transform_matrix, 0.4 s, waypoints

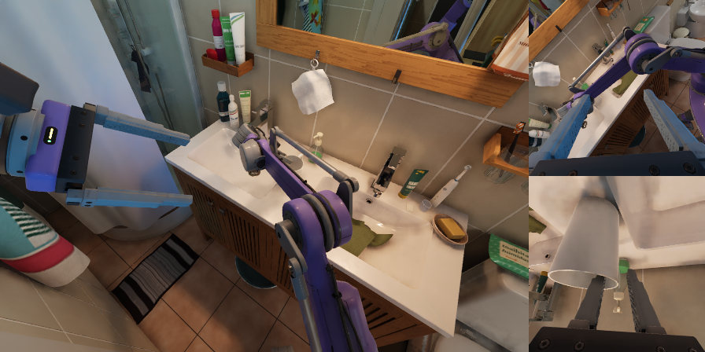R 661 -207 957, 24 -66 -71, 94 34 0, 30. L 259 63 1363, 21 -78 -59, -95 -1 -33, 80. Camera 35 -13 1580, 66 -11 -75, -17 -99 0
right matrix: -0.241 0.941 0.236 0.661 0.667 0.338 -0.664 -0.207 -0.704 -0.003 -0.710 0.957; gripper: 0.030
left matrix: -0.251 -0.946 0.207 0.259 -0.622 -0.006 -0.783 0.063 0.742 -0.325 -0.586 1.363; gripper: 0.080

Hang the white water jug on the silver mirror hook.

right matrix: -0.242 0.941 0.237 0.662 0.668 0.338 -0.663 -0.209 -0.704 -0.002 -0.710 0.955; gripper: 0.000
left matrix: -0.251 -0.946 0.206 0.259 -0.622 -0.006 -0.783 0.063 0.742 -0.325 -0.586 1.363
